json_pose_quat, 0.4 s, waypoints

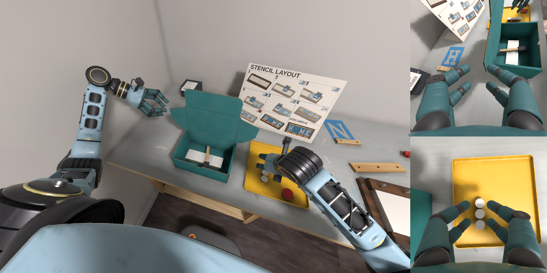R 439 -134 87, 48 -1 -88, -3 -100 -1, 27, tips 19 -22 131, 19 22 131, -19 22 131, -19 -22 131. L 499 341 199, 35 -72 -61, -94 -27 -22, 27, tips 19 22 131, 19 -22 131, -19 -22 131, -19 22 131. Base. Camera 125 25 568, 59 20 -78, 32 -95 0
{"right": {"position": [0.439, -0.134, 0.087], "rotation": [0.000, 0.969, -0.016, 0.248], "gripper": 0.027, "thumb": [0.019, -0.022, 0.131], "index": [0.019, 0.022, 0.131], "middle": [-0.019, 0.022, 0.131], "ring": [-0.019, -0.022, 0.131]}, "left": {"position": [0.499, 0.341, 0.199], "rotation": [0.181, 0.685, -0.578, 0.405], "gripper": 0.027, "thumb": [0.019, 0.022, 0.131], "index": [0.019, -0.022, 0.131], "middle": [-0.019, -0.022, 0.131], "ring": [-0.019, 0.022, 0.131]}, "base": [0.000, 0.000, 0.000]}

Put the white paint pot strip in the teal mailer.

{"right": {"position": [0.438, -0.139, 0.031], "rotation": [0.009, 0.967, -0.026, 0.252], "ring": [-0.019, -0.023, 0.131]}, "left": {"position": [0.500, 0.341, 0.198], "thumb": [0.019, 0.021, 0.131]}}
